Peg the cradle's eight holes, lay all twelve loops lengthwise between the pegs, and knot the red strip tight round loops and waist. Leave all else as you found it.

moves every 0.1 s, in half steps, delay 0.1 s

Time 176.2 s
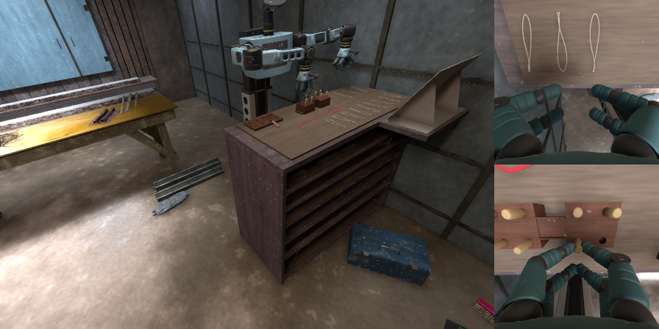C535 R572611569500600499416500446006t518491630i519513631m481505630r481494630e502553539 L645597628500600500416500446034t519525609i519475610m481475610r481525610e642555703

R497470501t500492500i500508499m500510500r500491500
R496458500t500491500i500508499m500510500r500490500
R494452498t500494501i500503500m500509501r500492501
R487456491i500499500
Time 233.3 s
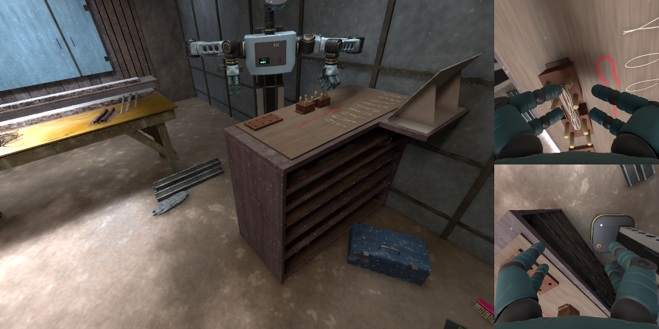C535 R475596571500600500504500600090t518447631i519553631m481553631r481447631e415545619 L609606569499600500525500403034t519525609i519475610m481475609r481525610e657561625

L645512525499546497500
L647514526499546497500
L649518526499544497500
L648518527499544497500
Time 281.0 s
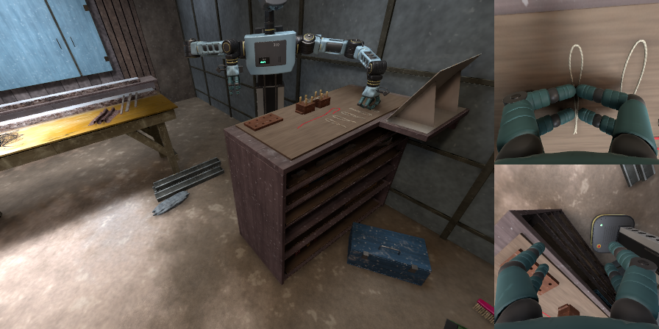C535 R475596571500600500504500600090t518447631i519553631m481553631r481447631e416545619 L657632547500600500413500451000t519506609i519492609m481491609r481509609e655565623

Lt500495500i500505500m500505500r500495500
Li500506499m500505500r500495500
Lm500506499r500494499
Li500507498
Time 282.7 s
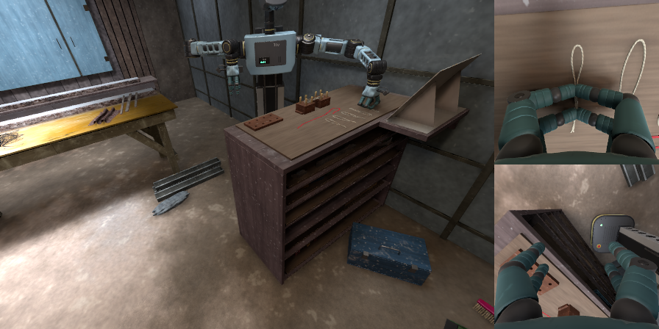C535 R475596571500600500504500600090t518447631i519553631m481553631r481447631e416545619 L656631547500600500413500451000t519503610i519494610m481495610r481505610e655565623

L458420514500460500500
L436432519500436500500
L420444522502420501500
L411452524502414501500
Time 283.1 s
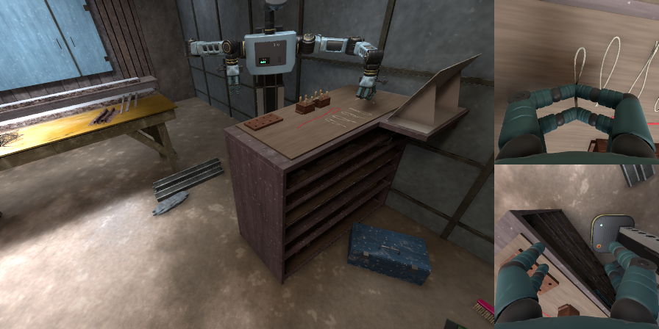C535 R475596571500600500504500600090t518447631i519553631m481553631r481447631e416545619 L649618549500600499428500431000t519503610i519494610m481495610r481505610e657562626

L407454527502412501500
L405456527502410501500
L405456527502410501500
L403460526501410503500
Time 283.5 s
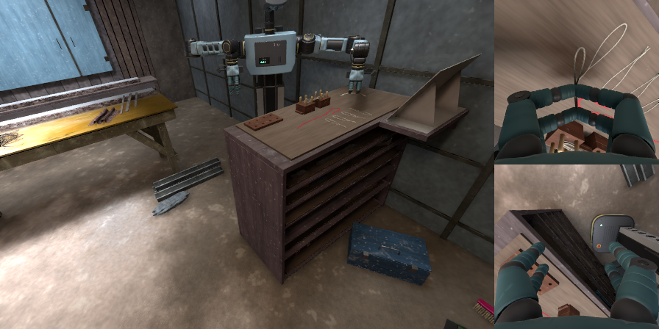C535 R475596571500600500504500600090t518447631i519553631m481553631r481447631e416545619 L633610553501600499473500404000t519503610i519494610m481495610r481505610e657561626

L403466526501412503500
L399474529502422501500
L394486530502440501500
L388496531502456501500e480512457
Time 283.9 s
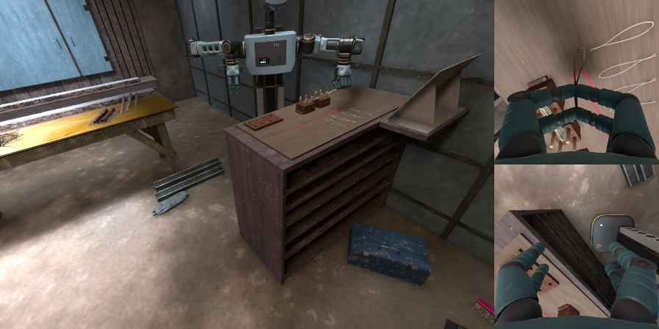C535 R475596571500600500504500600090t518447631i519553631m481553631r481447631e416545619 L616604558501600500522499403000t519503609i519494610m481495610r481505610e656562623

L383506532502464501500e478512453
L381512531502464501500
L380516533502464501500
L402512528499472502500
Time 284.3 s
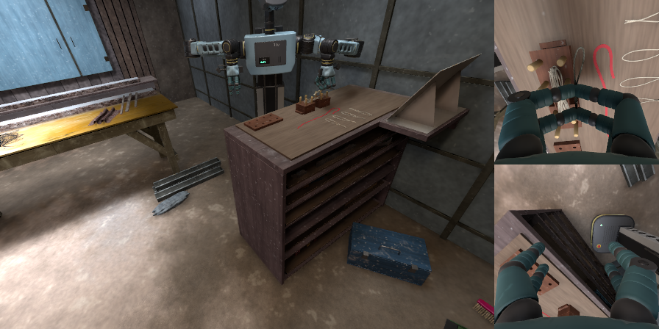C535 R475596571500600500504500600090t518447631i519553631m481553631r481447631e416545619 L596605563501600500545500410000t519503609i519494610m481495610r481505610e652564615

L442508518499484502500
L477502509
hold
hold
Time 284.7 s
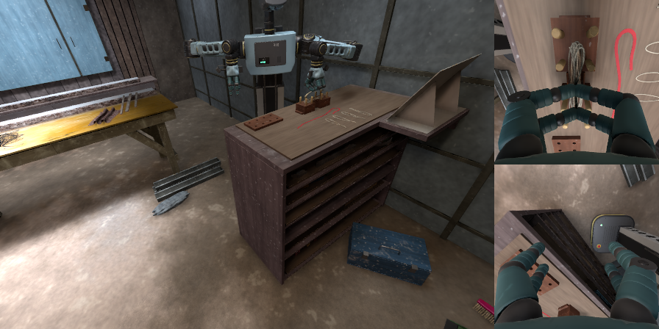C535 R475596571500600500504500600090t518447631i519553631m481553631r481447631e416545619 L586607565501600500553499415000t519503609i519494610m481495610r481505610e648566609

hold
hold
L499518502
L497538501
L497554501
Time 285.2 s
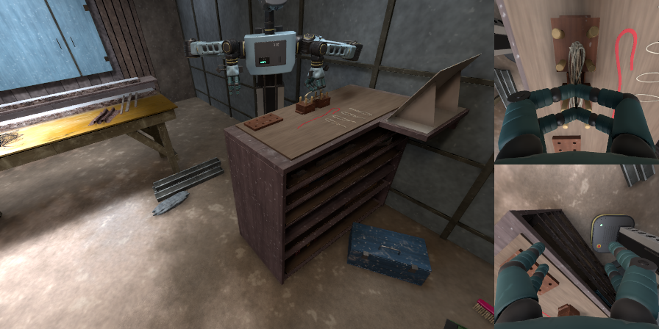C535 R475596571500600500504500600090t518447631i519553631m481553631r481447631e416545619 L586607565500600500553500415000t519503609i519494610m481495610r481505610e648566609

L497554501t500486486i500520479r500480479
L499536502t500494492i500513487m500512487r500488487
L499518502t500509499i500496497m500495497r500505497
Lt500519500i500483500m500481500r500519500
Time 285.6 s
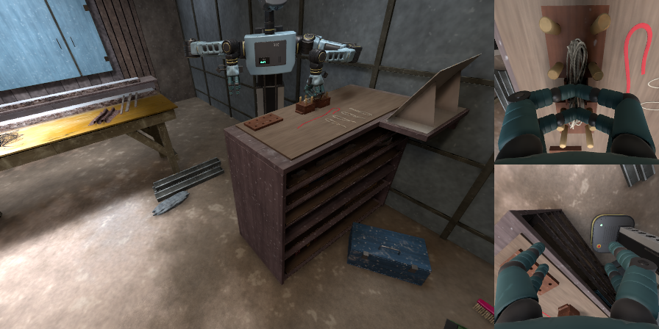C535 R475596571500600500504500600090t518447631i519553631m481553631r481447631e416545619 L586616565500600500553500415000t519503609i519494610m481495610r481505610e648569609

Lt500518501i500480501m500479501r500521501
Lt500514501i500485502m500484502r500516502
hold
Lm500498500r500502500
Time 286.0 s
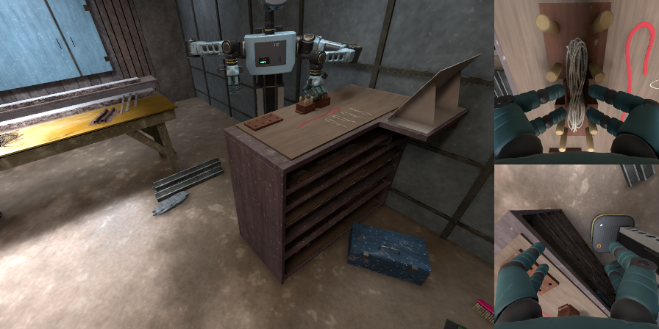C535 R475596571500600500504500600090t518447631i519553631m481553631r481447631e416545619 L586617565500600500553500415029t519522609i519477609m481477610r481523610e648569610

hold
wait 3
L501494503
L501468503
L507440500500502500500
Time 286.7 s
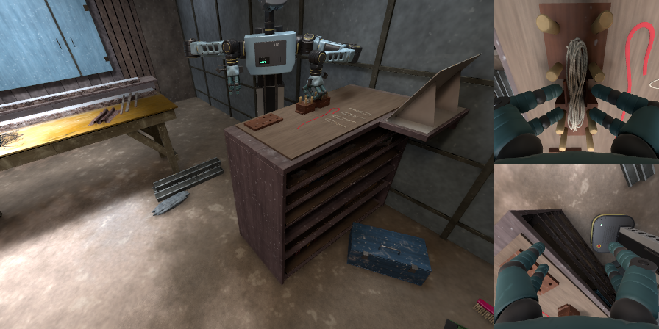C535 R475596571500600500504500600090t518447631i519553631m481553631r481447631e416545619 L586616565500600500553500415034t519525610i519475610m481475610r481525610e648569610

L538438484500518500500
L574454469500536500500
L602474455500548500500
L613484453500554500500
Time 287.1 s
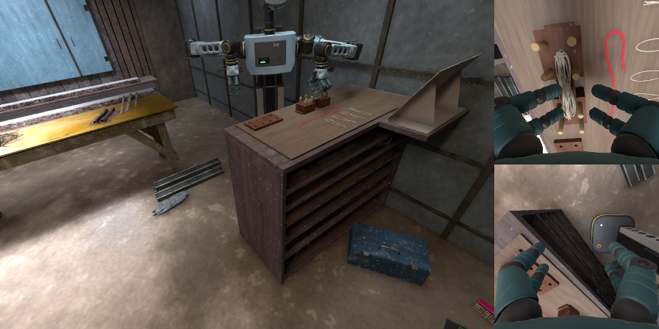C535 R475596571500600500504500600090t518447631i519553631m481553631r481447631e416545619 L593607562500600500542500409034t519525610i519475610m481475610r481525610e649566611

L606496456500562500500
L597506459498572499500
L588518461498578499500
L585526464498580499500
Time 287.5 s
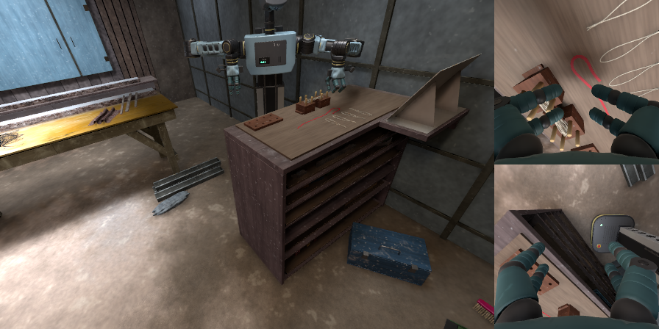C535 R475596571500600500504500600090t518447631i519553631m481553631r481447631e416545619 L612607554499600500504500400034t519525610i519475610m481475610r481525610e653564617

L585530464499582497500
L585532464497582498500
L583532462497582498500
L582532464498582499500
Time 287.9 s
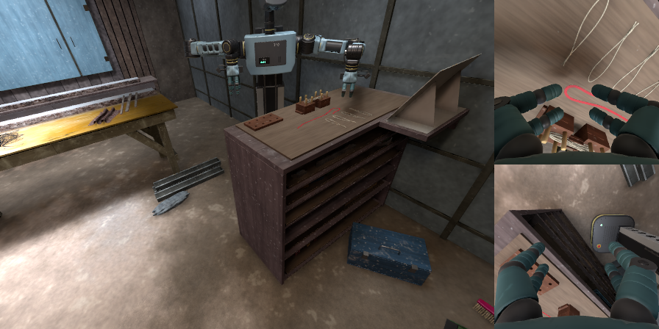C535 R475596571500600500504500600090t518447631i519553631m481553631r481447631e416545619 L626612547499600501456500410034t519525610i519475610m481475610r481525610e653564618

L582532464498582499500
L578532466498578499500
L554524478497554498500
L528512489498528496500
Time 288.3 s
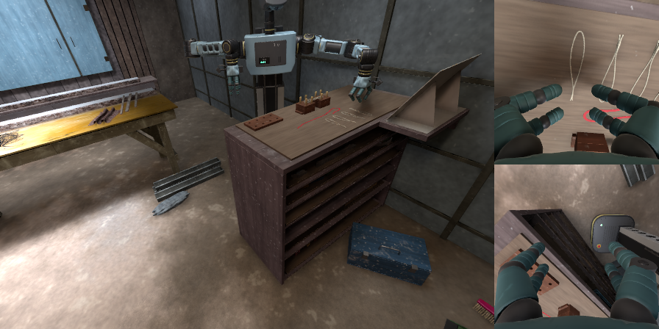C535 R475596571500600500504500600090t518447631i519553631m481553631r481447631e416545619 L641617540499600501420499440034t519525610i519475610m481475610r481525610e652565616

hold
hold
hold
hold
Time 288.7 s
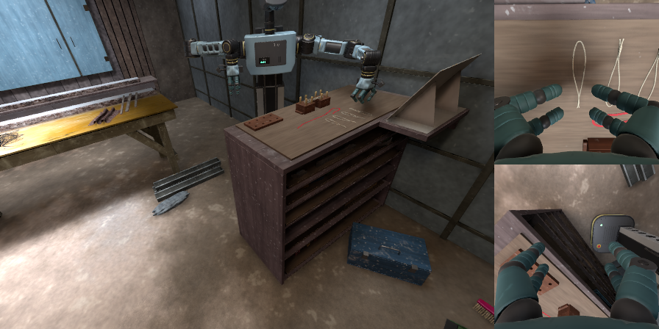C535 R475596571500600500504500600090t518447631i519553631m481553631r481447631e416545619 L643618540500600500416500446034t519525610i519475610m481475610r481525610e652566616

hold
L497520498
L496540495
L497552493
L497552493500498500500
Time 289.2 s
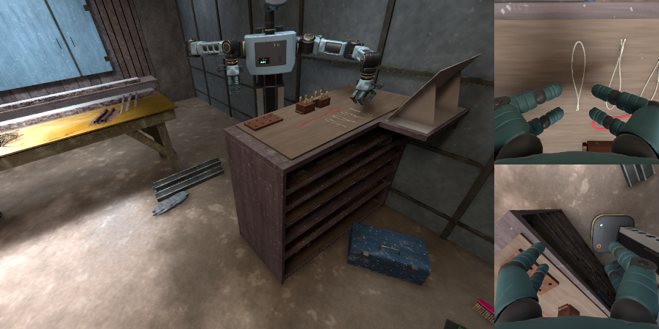C535 R475596571500600500504500600090t518447631i519553631m481553631r481447631e416545619 L643621539500600500416500446034t519525610i519475610m481475610r481525610e652567615

L499550497
L498544499t500495499i500504499m500504499r500496499
L499530502
Lt500495500i500504500m500504500r500496500
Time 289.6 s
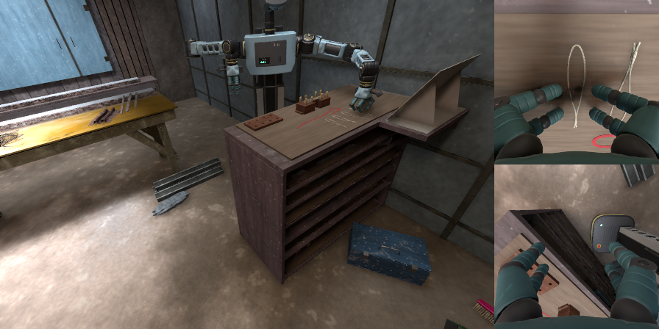C535 R475596571500600500504500600090t518447631i519553631m481553631r481447631e416545619 L642630538500600501416501446032t519524609i519476610m481475610r481525610e650569614

Lt500495500i500505500m500505500r500495500
Lt500495500i500505500m500505500r500495500
Lt500495500i500505500m500505500r500495500
Lt500495500i500505500m500505500r500495500
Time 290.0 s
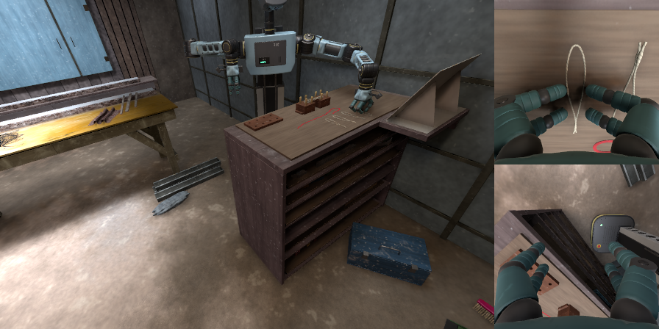C535 R475596571500600500504500600090t518447631i519553631m481553631r481447631e416545619 L642632538500600500416500445020t519517609i519481609m481481609r481519609e650570614

Lt500495500i500505500m500505500r500496500
Lt500495500i500505500m500505500r500496500
Lt500496501i500504501m500504501r500496501
Lt500496501i500504501m500504501r500496501
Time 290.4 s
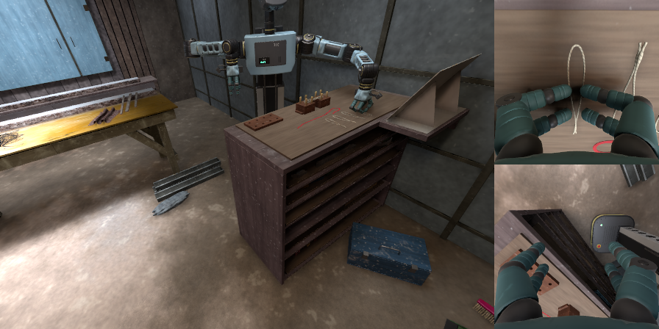C535 R475596571500600500504500600090t518447631i519553631m481553631r481447631e416545619 L642632538500600500416500446008t519511608i519487608m481487608r481514608e650570614

Lt500495501i500504501m500504501r500496501
Lt500495500i500505500m500505500r500495500
Lt500495500i500505500m500505500r500495500
Lt500495500i500505500m500505500r500495500
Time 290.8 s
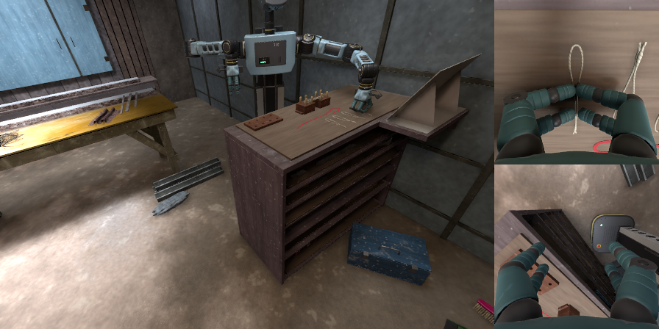C535 R475596571500600500504500600090t518447631i519553631m481553631r481447631e416545619 L642632538500600500416500446000t519505609i519492609m481492609r481509609e650570614

Li500505500m500505500r500495500
Li500506499m500506499r500495499
Lm500506499r500494499
Li500507498
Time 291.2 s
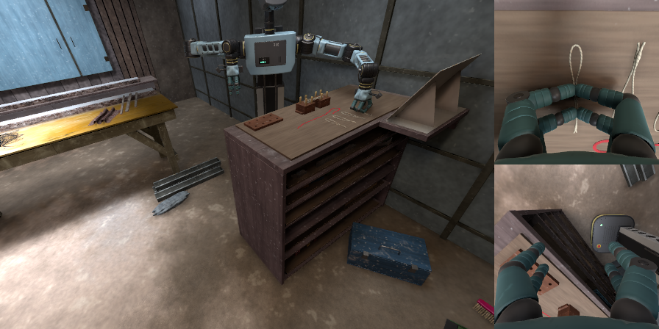C535 R475596571500600500504500600090t518447631i519553631m481553631r481447631e416545619 L642631538501600500416500445000t519504611i519492611m481495611r481506611e650570614

hold
Lt500493494i500510492m500510492r500490492
Lt500488488i500517483m500517483r500483483
Lt500484484i500522476m500522476r500478476
Lm500521477r500479477
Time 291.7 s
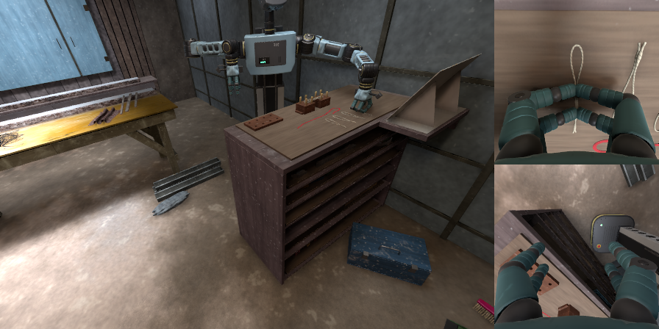C535 R475596571500600500504500600090t518447631i519553631m481553631r481447631e416545619 L642632538500600500416500445000t519503610i519494610m481496610r481505610e650570614

Li500521478r500479478
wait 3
L499498502
L497468505
L491434506500496500500
L478418512500476500500e508470505
L463424521500454500500
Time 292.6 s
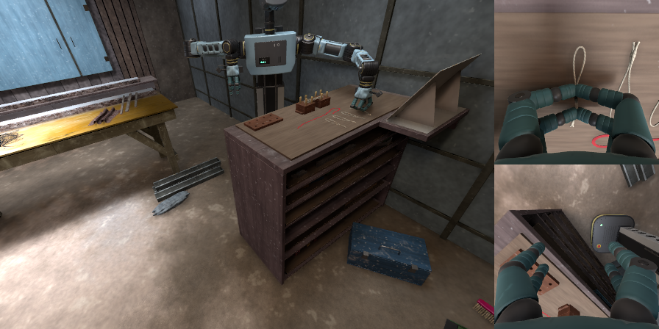C535 R475596571500600500504500600090t518447631i519553631m481553631r481447631e416545619 L642627538500600500417500445000t519503610i519494610m481496610r481505610e651569614

L449440529500432500500
L438448531500420500500
L434454534502414501500
L431454534501414503500
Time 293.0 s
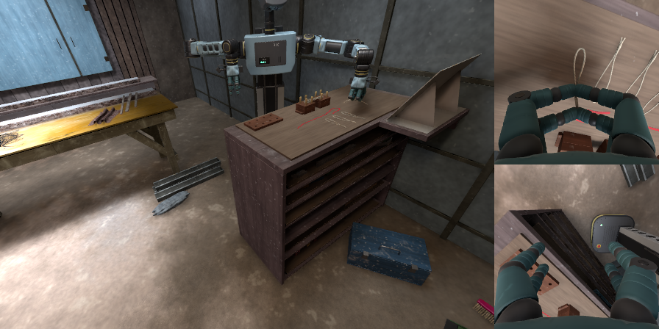C535 R475596571500600500504500600090t518447631i519553631m481553631r481447631e416545619 L634616542501600499440500420000t519503610i519494610m481496610r481505610e653564616

L430456536501414503500
L430458536502414501500
L430462536502414501500
L424470537502418501500
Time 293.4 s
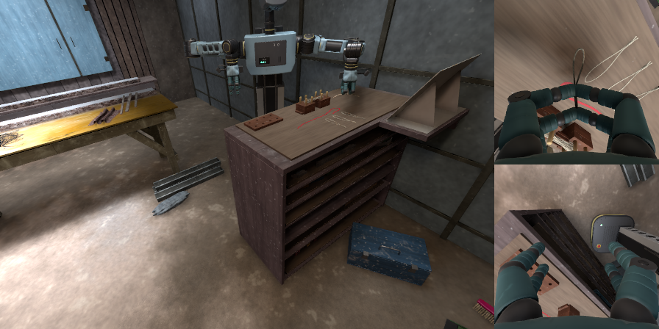C535 R475596571500600500504500600090t518447631i519553631m481553631r481447631e416545619 L622608548500600499488499401000t519503610i519494610m481496610r481505610e653563617

L415480541502432501500
L406490547502448501500
L399500552502462501500
L395508554502466501500
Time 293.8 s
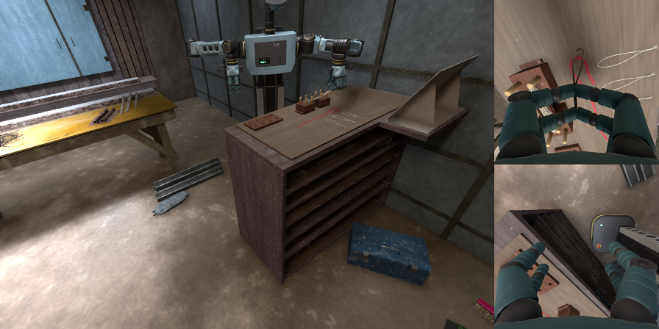C535 R475596571500600500504500600090t518447631i519553631m481553631r481447631e416545619 L608604554501600500530499405000t519503610i519494610m481496610r481505610e652563615

L393514553501468503500
L398514549501468503500
L428510535501478503500
L464506520502488501500
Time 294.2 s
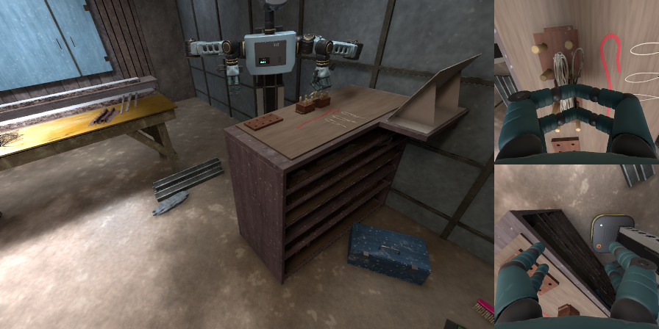C535 R475596571500600500504500600090t518447631i519553631m481553631r481447631e416545619 L590606563500600499549499413000t519503610i519494610m481496610r481505610e649566610

L490502508
hold
hold
hold
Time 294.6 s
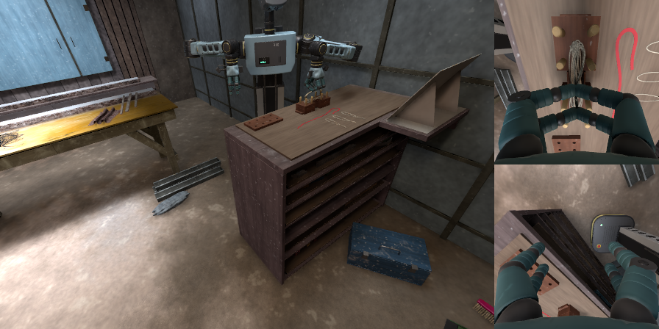C535 R475596571500600500504500600090t518447631i519553631m481553631r481447631e416545619 L586607565500600500554500416000t519503610i519494610m481496610r481505610e647567608

L499518502
L501538503
L502552504
L502552504t500486486i500520479m500520479r500480479
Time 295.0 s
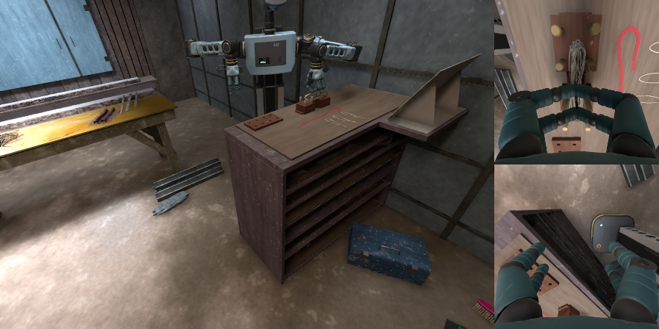C535 R475596571500600500504500600090t518447631i519553631m481553631r481447631e416545619 L586609565500600500554500416000t519503610i519494610m481496610r481505610e647568609

L503536502t500493491i500513486m500512486r500487486
L501518503t500509498i500496496m500494496r500505496
Lt500520500i500482500m500481500r500518500
Li500480501m500479501r500521501
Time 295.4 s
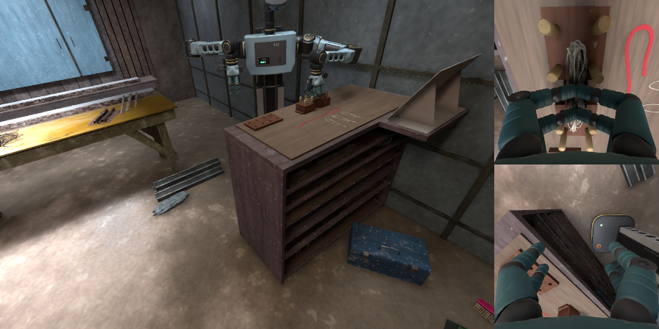C535 R475596571500600500504500600090t518447631i519553631m481553631r481447631e416545619 L586617565500600500553500415000t519505608i519494608m481494608r481506608e648570610

Lt500514501i500485502m500484502r500516502
hold
Lr500502500
Lm500499500
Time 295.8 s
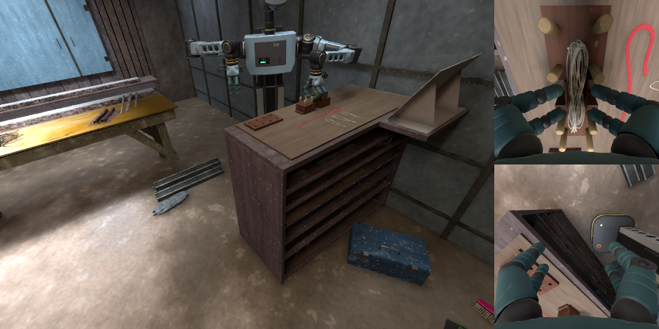C535 R475596571500600500504500600090t518447631i519553631m481553631r481447631e416545619 L586617565500600500553500415033t519525609i519476609m481475610r481525610e648570610

hold
L502494501
L502468501
L507442497498504499500e500476493
L534438472498524499500
L567452443500546500500
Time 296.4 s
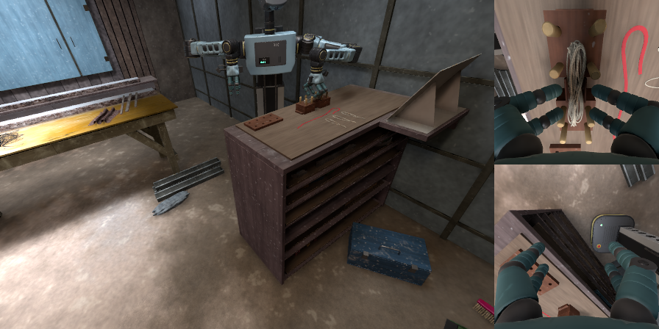C535 R475596571500600500504500600090t518447631i519553631m481553631r481447631e416545619 L586612565500600500553500415034t519525609i519475609m481475610r481525610e648569610

L590474425502566501500
L595490421500574500500
L588506428498582499500
L578518436498588499500
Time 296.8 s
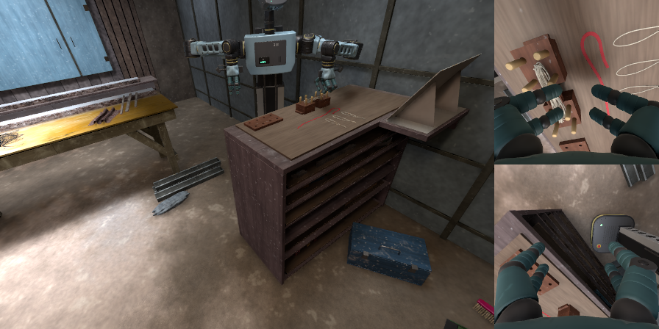C535 R475596571500600500504500600090t518447631i519553631m481553631r481447631e416545619 L599606554499600501522501402034t519525609i519475609m481475610r481525610e649565610

L572528442498592499500
L570534442498592499500
L570538442497592498500
L570538442497592498500
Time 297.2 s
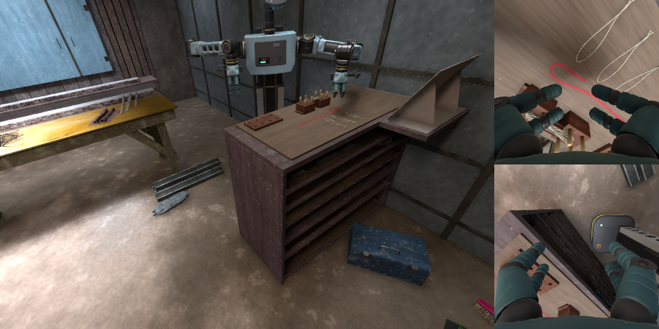C535 R475596571500600500504500600090t518447631i519553631m481553631r481447631e415545619 L613610543499600501469501405034t519525609i519475609m481475610r481525610e648566609

L570538445497592498500
L566534447498588499500
L546524465498562499500
L522512483
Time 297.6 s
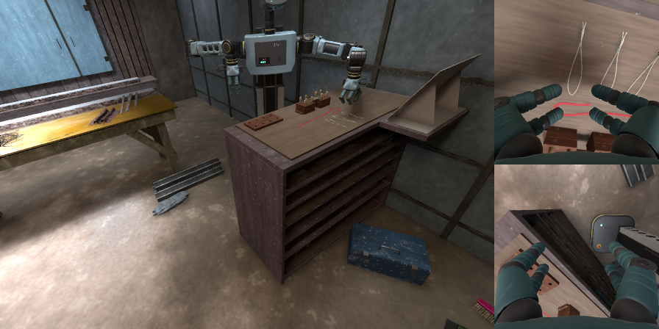C535 R475596571500600500504500600090t518447631i519553631m481553631r481447631e415545619 L625616532500600501424500435034t519525609i519475609m481475610r481525610e645567606

hold
hold
L499500502498500499500
L500502500
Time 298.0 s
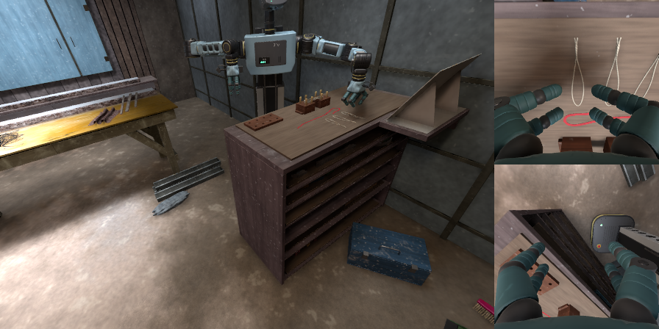C535 R475596571500600500504500600090t518447631i519553631m481553631r481447631e415545619 L628618530500600501416500446034t519525609i519475609m481475610r481525610e644567605

L500520496
L504538490500496500500
L504552490
L504554490
